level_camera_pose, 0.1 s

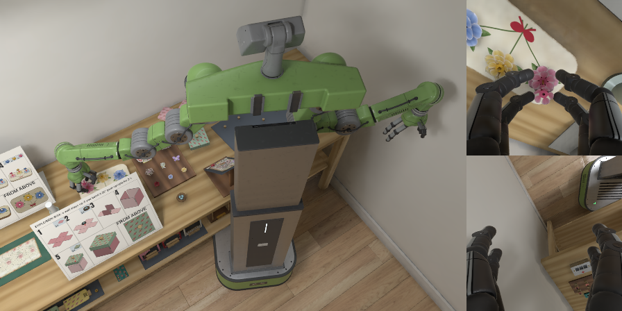R 718 1328 962, 1 100 0, -99 1 -12, 126, tips 18 -74 147, 18 74 147, -18 74 147, -18 -74 147. L -640 1531 829, 0 100 0, -47 0 -88, 28, tips 18 22 146, 18 -22 146, -18 -22 147, -18 22 147. Base. Camera 1602, 0 84 54, 100 0 0
R679832490501600500401501488126t500500500i500500500m500500500r500500500 L340883457500600500453500412028t500500500i500500500m500500500r500500500 B500500500

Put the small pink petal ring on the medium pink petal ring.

R679832491 L341884457500600500453500412028m500502500r500499500
